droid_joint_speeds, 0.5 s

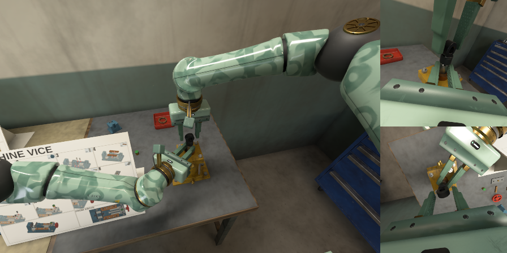R joints 109 22 -114 92 128 -85 90, 484 -96 233, 1 1 -100, 0 100 1, 42. L joints 78 17 -118 103 -17 -61 -48, 476 -91 178, 70 -69 -18, -70 -71 0, 19. Torso joints 399. Base. Head -13 44. Camera 127 -19 621, 71 -16 -69, -22 -98 0

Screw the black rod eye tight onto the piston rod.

[-0.30, 0.08, 0.42, -0.01, -0.11, -0.41, -2.03, 0.62, 0.00, 0.00, 0.00, 0.00, 0.00, 0.00, 0.00, 0.94, 0.000, 0.000, 0.000, 0.000, 0.00, 0.00]
